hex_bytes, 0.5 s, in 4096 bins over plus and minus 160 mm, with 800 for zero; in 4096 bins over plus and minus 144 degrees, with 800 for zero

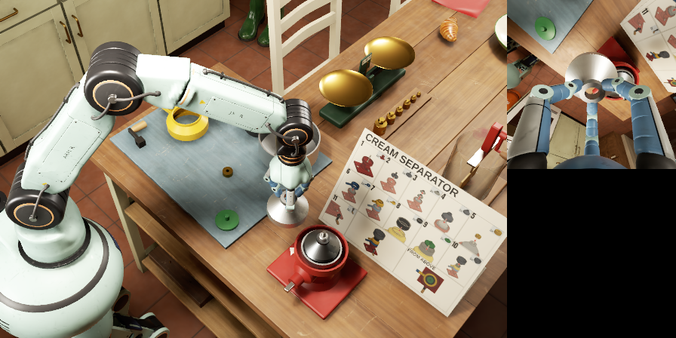R 77 1040 738, 0 100 0, 86 0 -51, 33, tips 0 -23 146, 22 13 146, -21 14 146. Base. Camera 1303, 0 78 62, 100 0 0

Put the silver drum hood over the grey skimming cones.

78ACA3853800800800DEC800800800800800800800800800800800800
